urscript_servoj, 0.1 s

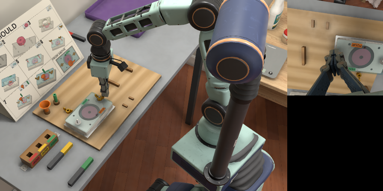R joints -5 13 25 108 -7 60 -3, 413 193 89, 0 0 -100, -59 81 0, 0. Torso joints 235. Base. Camera -339 754 1124, 46 -47 -75, -71 -71 1
servoj([-0.0877, 0.2297, 0.4372, 1.8840, -0.1152, 1.0495, -0.0539])
rq_move(255)
set_torso([0.235])
set_base([0.000, 0.000, 0.0000])

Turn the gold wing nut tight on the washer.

servoj([-0.1200, 0.2272, 0.4624, 1.8936, -0.1196, 1.0443, -0.0628])
set_base([0.000, 0.000, 0.0002])
